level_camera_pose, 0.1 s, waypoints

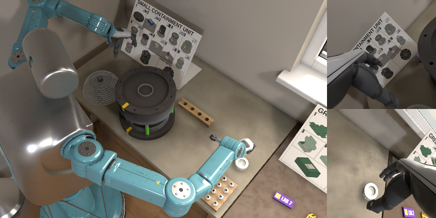R 310 1210 620, -2 100 2, 83 0 56, 68, tips 15 5 124, 21 88 125, 4 89 125. L -172 1068 1077, 1 100 0, -76 0 -65, 90, tips 15 6 125, 21 -99 125, 4 -100 125. Base. Camera 2050, 0 82 57, 100 0 0
R578803405498600502583500556068t500500500i500500500m500500500 L457767519501600500424500435090t500500500i500500500m500500500 B500500500

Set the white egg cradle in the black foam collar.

R581807406498600504583500556068t500499500i500499500 L457767519501600499424500435091t500501500
